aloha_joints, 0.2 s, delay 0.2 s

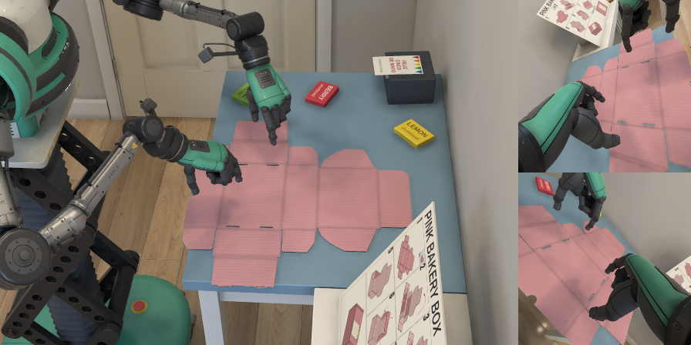R joints 22 48 -50 133 16 -71 47, 385 -85 960, 10 3 -99, 94 32 11, 50, tips 15 3 125, 15 93 126, 6 43 75, -9 40 66, -21 39 60. L joints 37 39 -44 103 62 -68 -17, 469 91 961, -1 2 -100, -52 85 2, 48, tips 15 -4 125, 16 -90 126, 6 -44 74, -10 -40 66, -21 -39 60. Torso joints 367. Base. Camera 623 -1271 2080, -9 73 -67, 100 8 -5
[0.652, 0.674, -0.765, 1.790, 1.083, -1.183, -0.293, 0.50, 0.015, -0.004, 0.125, 0.016, -0.090, 0.126, 0.006, -0.044, 0.074, -0.010, -0.040, 0.066, -0.021, -0.039, 0.060, 0.378, 0.831, -0.872, 2.314, 0.272, -1.240, 0.824, 0.52, 0.015, 0.003, 0.125, 0.015, 0.093, 0.126, 0.006, 0.043, 0.075, -0.009, 0.040, 0.066, -0.021, 0.039, 0.060, 0.367, 0.000, 0.000, 0.000]

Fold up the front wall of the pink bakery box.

[0.698, 0.629, -0.803, 1.719, 1.119, -1.223, -0.403, 0.27, 0.015, -0.020, 0.125, 0.015, -0.076, 0.125, 0.006, -0.044, 0.074, -0.010, -0.041, 0.066, -0.021, -0.039, 0.060, 0.335, 0.781, -0.955, 2.360, 0.116, -1.295, 0.901, 0.26, 0.015, 0.020, 0.125, 0.015, 0.076, 0.125, 0.006, 0.044, 0.075, -0.009, 0.040, 0.066, -0.021, 0.039, 0.060, 0.368, 0.000, 0.000, 0.000]
